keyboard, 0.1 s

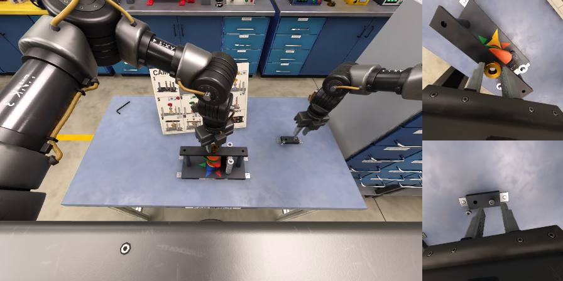R 404 602 429, 0 100 0, 100 0 9, 31. L 10 499 294, -1 100 0, 87 0 49, 31. Base. Head 0 57. Camera 1522, 0 84 54, 100 0 0

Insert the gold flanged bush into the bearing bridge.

L> f2 x12
